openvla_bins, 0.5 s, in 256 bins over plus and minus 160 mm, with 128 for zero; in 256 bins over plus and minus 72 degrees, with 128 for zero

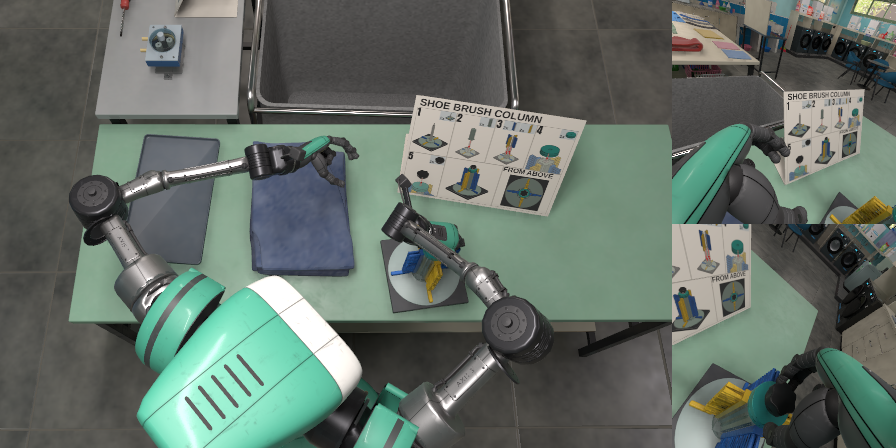R 230 48 1379, -1 36 93, 100 -5 2, 44, tips 15 17 125, 23 76 126, 6 76 125, -10 40 62, -22 39 56. L 23 -128 1379, 72 49 50, -35 87 -34, 60, tips 15 -9 124, 24 -84 125, 6 -84 125, -10 -40 66, -22 -39 60. Base. Camera 1531, 1 -36 -93

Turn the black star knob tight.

128 127 128 129 90 30 117 127 128 128 128 128 128 128 128 128 128 128 129 128 128 129 128 128 128 128 128 128 162 128 128 128 128 128 128 128 128 128 128 128 128 128 128 128 128 128 128
